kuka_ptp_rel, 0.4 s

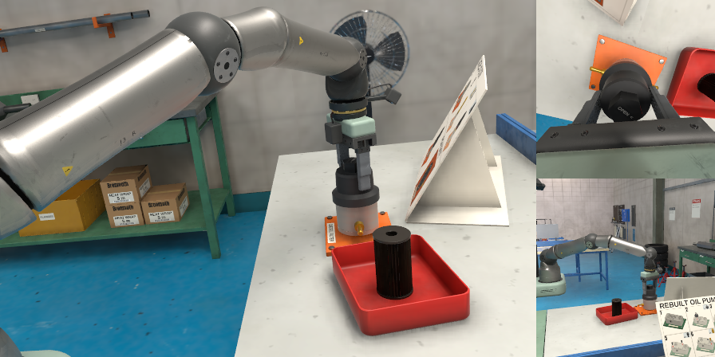R joints 43 66 20 42 -19 74 -142, 614 -426 972, 0 0 -100, -92 -39 0, 70. Torso joints 590. Base. Camera -326 -389 1315, 94 13 -33, 9 -99 -13

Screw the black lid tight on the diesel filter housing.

PTP_REL {A1 -2.40, A2 -0.57, A3 -7.21, A4 -0.06, A5 7.00, A6 -0.61, A7 42.22}
GRIP(60.7)
